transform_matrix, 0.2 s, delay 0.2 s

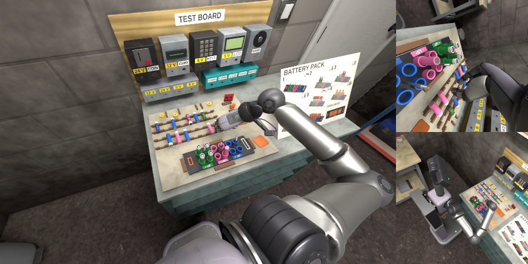R 391 -261 960, 44 -4 -90, 9 100 -1, 6, tips 13 26 104, 13 53 105, 5 36 61, -8 34 55. Base. Head -25 52. Camera 118 -34 1387, 56 -26 -79, -42 -91 0
matrix: -0.892 0.088 0.443 0.391 0.076 0.996 -0.045 -0.261 -0.445 -0.006 -0.896 0.960; gripper: 0.006; thumb: 0.013 0.026 0.104; index: 0.013 0.053 0.105; middle: 0.005 0.036 0.061; ring: -0.008 0.034 0.055
base: 0.000 0.000 0.000
head: -0.438 0.908

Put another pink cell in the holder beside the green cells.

matrix: -0.952 0.093 0.290 0.437 0.088 0.996 -0.029 -0.270 -0.291 -0.002 -0.957 0.914; gripper: 0.001; thumb: 0.013 0.028 0.103; index: 0.013 0.049 0.104; ring: -0.008 0.034 0.054
